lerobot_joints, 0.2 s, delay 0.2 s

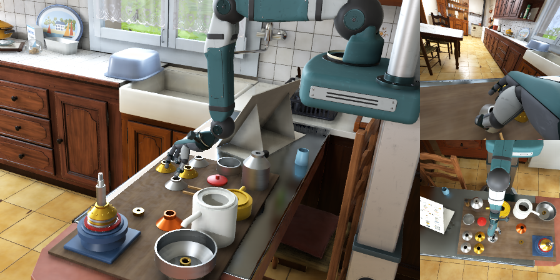R joints 3 85 102 -51 42, 555 5 84, 27 39 -88, 81 -58 0, 36, tips 15 12 124, 15 82 125, 6 44 74. Torso joints 980. Camera -49 1162 750, 35 -85 -39, -91 -40 6
{"j1.pos": 3.3, "j2.pos": 84.7, "j3.pos": 101.6, "j4.pos": -51.4, "j5.pos": 41.9, "grip.pos": 38, "thumb_x.pos": 15.1, "thumb_y.pos": 11.9, "thumb_z.pos": 124.3, "index_x.pos": 15.4, "index_y.pos": 81.9, "index_z.pos": 125.3, "middle_x.pos": 6.5, "middle_y.pos": 43.8, "middle_z.pos": 74.4, "t1.pos": 980.2}

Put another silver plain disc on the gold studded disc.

{"j1.pos": 6.6, "j2.pos": 87.7, "j3.pos": 98.7, "j4.pos": -51.6, "j5.pos": 41.3, "grip.pos": 38, "thumb_x.pos": 15.3, "thumb_y.pos": 11.4, "thumb_z.pos": 124.3, "index_x.pos": 15.4, "index_y.pos": 82.1, "index_z.pos": 125.3, "middle_x.pos": 6.5, "middle_y.pos": 43.9, "middle_z.pos": 73.8, "t1.pos": 980.2}
